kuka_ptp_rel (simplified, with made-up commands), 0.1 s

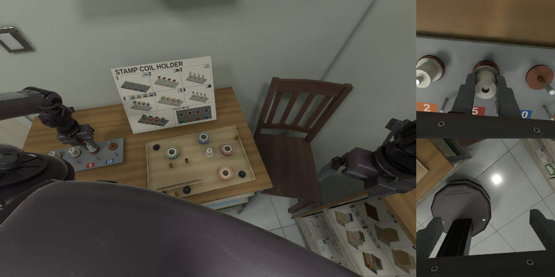R joints -35 129 36 131 -65 19 158, 372 -241 293, 0 0 -100, 0 -100 0, 110. L joints 52 91 -95 72 -48 12 -68, 275 649 53, 0 0 -100, 58 -82 0, 24. Torso joints 849. Base. Head 22 58. Camera 118 28 725, 49 20 -85, 38 -93 0

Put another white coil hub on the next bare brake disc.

L: PTP_REL {A1 -0.19, A2 -0.41, A3 -0.11, A4 -0.47, A5 0.28, A6 0.14, A7 0.04}
L: GRIP(0.3)
